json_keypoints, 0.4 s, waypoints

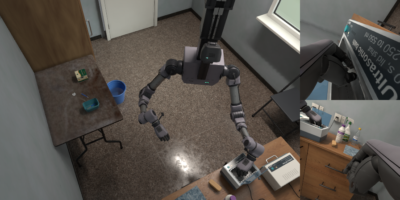R 500 -202 941, 16 43 -89, 80 46 37, 0, tips 21 44 80, 20 46 124, 5 43 75, -11 40 66, -27 38 60. L 691 323 879, 50 12 -86, -49 85 -17, 0, tips 15 -36 124, 21 -54 125, 5 -45 66, -12 -41 59, -28 -39 53. Base. Camera 1286 -248 2505, -58 -7 -81, -11 99 0
{"right": {"points": [480.8, -253.3, 1047.2, 491.9, -206.3, 936.9, 508.0, -197.0, 944.3], "thumb": [20.8, 44.2, 80.5], "index": [20.3, 46.4, 124.3], "middle": [5.0, 43.3, 74.6], "ring": [-11.3, 39.6, 65.9], "little": [-27.1, 38.1, 60.2]}, "left": {"points": [631.3, 309.5, 982.7, 686.0, 331.8, 877.8, 695.9, 314.7, 881.2], "thumb": [15.4, -36.4, 124.2], "index": [21.0, -53.8, 125.2], "middle": [5.0, -44.5, 66.0], "ring": [-11.6, -41.4, 58.8], "little": [-27.5, -39.3, 53.1]}, "base": [0.0, 0.0, 0.000]}

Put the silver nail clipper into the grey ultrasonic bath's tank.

{"right": {"points": [481.2, -253.8, 1047.1, 492.3, -206.3, 937.1, 508.4, -197.1, 944.5], "thumb": [20.7, 44.4, 80.5], "index": [20.5, 47.1, 124.9], "middle": [5.0, 43.2, 75.7], "ring": [-11.2, 39.6, 65.8], "little": [-27.0, 38.1, 60.1]}, "left": {"points": [630.0, 310.0, 982.0, 684.0, 335.6, 877.0, 697.9, 311.0, 882.0], "thumb": [15.4, -29.3, 124.2], "index": [22.0, -62.9, 125.2], "middle": [5.0, -43.9, 72.0], "ring": [-11.5, -40.2, 64.2], "little": [-27.5, -38.3, 56.6]}, "base": [0.5, -0.1, -0.001]}
